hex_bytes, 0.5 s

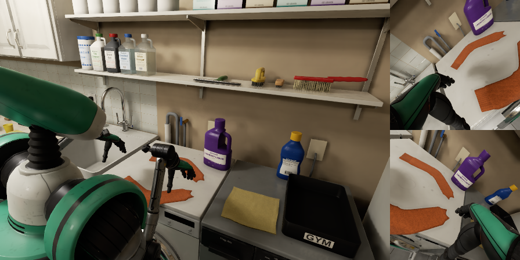R -54 532 738, 0 100 0, 54 0 84, 96, tips 15 -12 123, 21 106 124, 4 106 125, -13 107 122, -28 104 102. L -380 517 927, 0 100 0, -54 0 -84, 96, tips 15 12 123, 21 -106 124, 4 -106 125, -12 -107 122, -28 -104 102. Base. Camera 1510, 1 37 93, 100 -3 0

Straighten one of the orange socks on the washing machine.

80080080080080080000080080080080080080080080080080080080080080080080080080080080080000080080080080080080080080080080080080080080080084C91D83A
